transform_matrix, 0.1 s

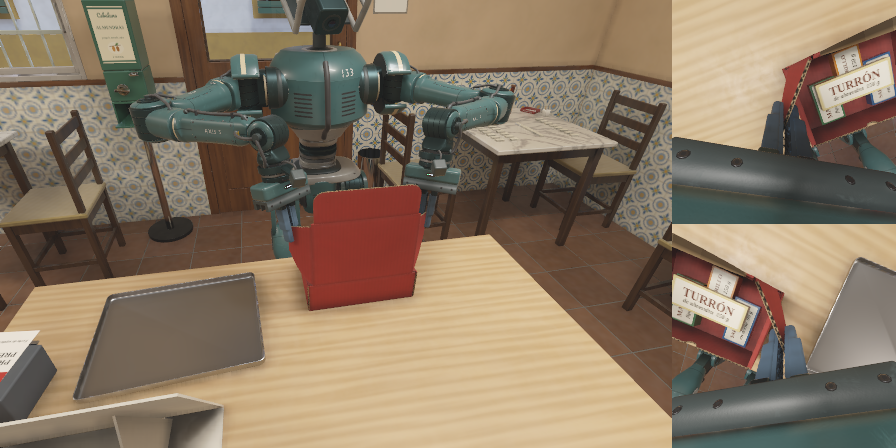R 530 -148 1043, 21 13 -97, 60 -80 2, 4. L 530 146 1042, 21 -13 -97, -56 -83 -2, 4. Base. Camera 1172 -192 1474, -83 18 -54, 20 98 1
right matrix: 0.773 0.598 0.213 0.530 0.584 -0.801 0.129 -0.148 0.248 0.024 -0.969 1.043; gripper: 0.004
left matrix: 0.798 -0.564 0.212 0.530 -0.550 -0.826 -0.125 0.146 0.246 -0.017 -0.969 1.042; gripper: 0.004
base: 0.000 0.000 0.000

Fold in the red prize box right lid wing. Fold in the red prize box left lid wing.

right matrix: 0.876 0.426 0.224 0.526 0.417 -0.904 0.090 -0.139 0.241 0.014 -0.970 1.042; gripper: 0.007
left matrix: 0.894 -0.388 0.225 0.525 -0.379 -0.922 -0.084 0.137 0.240 -0.010 -0.971 1.041; gripper: 0.006
